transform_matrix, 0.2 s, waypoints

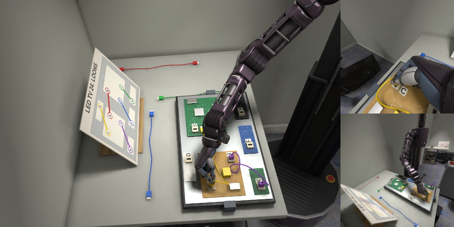R 589 -252 103, 28 64 -72, 80 -57 -20, 0, tips 13 35 106, 14 45 106, 6 38 53, -9 36 47, -18 35 43. Base. Camera 1019 -71 1040, -50 -38 -78, -55 83 -6
matrix: 0.531 0.801 0.277 0.589 0.519 -0.566 0.640 -0.252 0.669 -0.196 -0.717 0.103; gripper: 0.000; thumb: 0.013 0.035 0.106; index: 0.014 0.045 0.106; middle: 0.006 0.038 0.053; ring: -0.009 0.036 0.047; little: -0.018 0.035 0.043
base: 0.000 0.000 0.000

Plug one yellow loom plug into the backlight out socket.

matrix: 0.531 0.801 0.277 0.589 0.519 -0.566 0.640 -0.251 0.669 -0.196 -0.717 0.100; thumb: 0.015 0.058 0.097; index: 0.018 0.023 0.096; middle: 0.005 0.038 0.052; ring: -0.008 0.036 0.047
